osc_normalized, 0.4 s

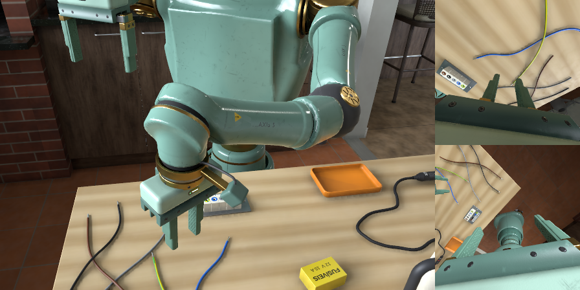R 478 -79 1102, 0 0 -100, 0 -100 0, 110. L 613 152 901, -4 -7 -100, 92 -38 -1, 34. Camera 967 376 1325, -77 -36 -53, -43 90 0

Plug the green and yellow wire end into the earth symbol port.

[-0.005, 0.002, 0.026, 0.000, 0.000, 0.000, -1.00, 0.120, -0.166, -0.242, -0.017, 0.011, -0.492, 0.44]
